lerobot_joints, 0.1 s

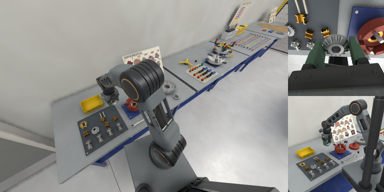R joints -24 23 105 1 52 -1, 466 182 1014, 0 1 -100, 42 -91 -1, 53. Torso joints 541. Base. Camera 11 137 1564, 58 -25 -77, -39 -92 0
{"j1.pos": -23.9, "j2.pos": 22.8, "j3.pos": 105.0, "j4.pos": 0.7, "j5.pos": 51.7, "j6.pos": -1.4, "grip.pos": 57, "t1.pos": 541.3, "forward.pos": 0.0, "left.pos": 0.0, "turn_left.pos": 0.0}

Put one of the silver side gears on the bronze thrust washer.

{"j1.pos": -16.9, "j2.pos": 19.6, "j3.pos": 109.9, "j4.pos": 0.3, "j5.pos": 50.3, "j6.pos": -2.7, "grip.pos": 46, "t1.pos": 541.4, "forward.pos": 0.0, "left.pos": 0.0, "turn_left.pos": 0.0}
